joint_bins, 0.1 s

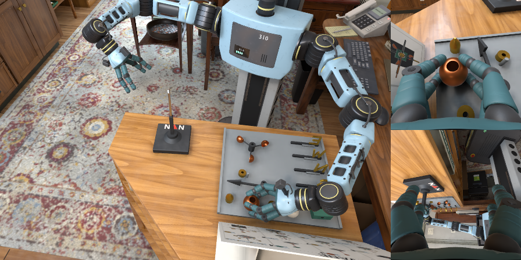R joints 120 77 -117 88 -43 93 0, 428 -333 918, -13 63 -76, -98 -21 0, 112, tips 19 -66 131, 19 66 131, -19 66 131, -19 -66 131. L joints 75 48 -83 53 144 -69 2, 618 248 818, 22 -82 -53, -97 -26 0, 18, tips 20 12 132, 19 -23 133, -19 -30 133, -19 23 132. Torso joints 545. Base. Camera 1041 295 1584, -57 -34 -75, -52 85 1

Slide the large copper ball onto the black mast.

128 128 128 128 128 128 128 255 128 128 128 128 128 128 128 128 128 128 128 128 128 128 128 128 128 128 128 0 127 125 126 128 128 128 128 128 128 128 128 128 128 128 128 128
